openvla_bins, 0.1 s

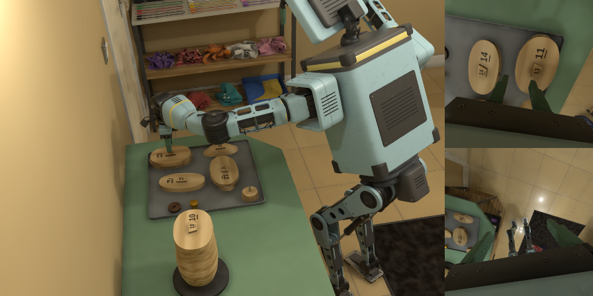R 307 -563 2208, 8 79 61, 79 -42 44, 110. L -218 -12 2115, 8 79 61, -5 -61 79, 42. Base. Camera 1395, -8 -79 -61

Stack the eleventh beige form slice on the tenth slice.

128 128 128 128 128 128 255 127 132 147 127 126 126 98 128 128 128
